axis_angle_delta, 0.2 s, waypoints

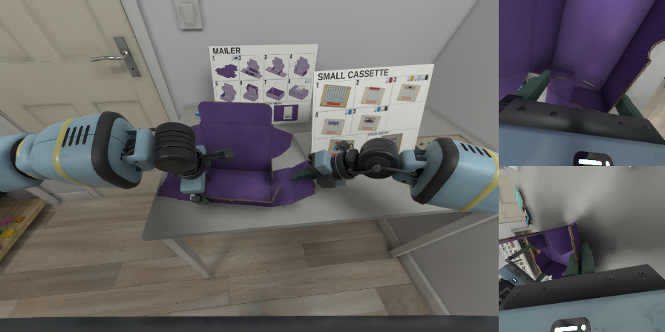R 531 -145 45, 30 64 -71, -7 -73 -68, 2. L 510 126 52, 34 -2 -94, -94 -5 -34, 110. Base. Camera 216 -1 449, 67 0 -74, 0 -100 0

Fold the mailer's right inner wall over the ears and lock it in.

right position: 0.2 0.9 1.0; rotation: 0.83 -0.55 -0.07 0.4; gripper: 0.0
left position: -0.1 0.1 -0.7; rotation: -0.02 1.00 0.00 1.4
base: 0.0 0.0 0.0
